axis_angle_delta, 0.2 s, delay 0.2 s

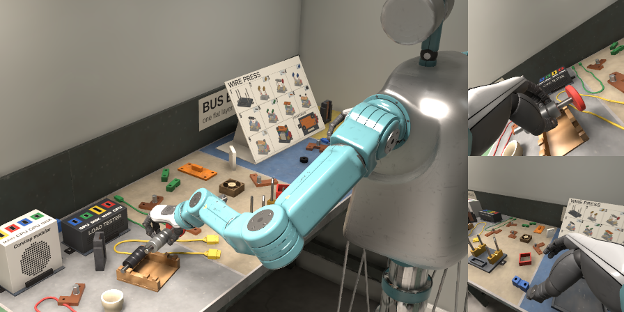R 362 -270 182, 0 58 -82, 100 1 0, 76, tips 15 1 124, 24 92 125, 7 93 126. L 491 389 112, 29 -14 -95, -94 -24 -26, 25, tips 14 -27 124, 24 -67 125, 6 -67 125. Base. Camera -477 1339 1002, 56 -70 -44, -78 -62 1

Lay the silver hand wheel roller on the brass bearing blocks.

right position: -0.1 0.0 0.0; gripper: 7.6; thumb: 0.0 0.0 0.0; index: 0.0 0.1 0.0; middle: 0.0 0.0 0.0
left position: -0.6 -5.2 5.3; rotation: -0.32 -0.01 -0.95 2.2; gripper: 1.0; thumb: 0.4 -3.0 -1.2; index: -0.2 1.6 -0.5; middle: -0.1 1.3 -0.6
base: 0.0 0.0 0.0
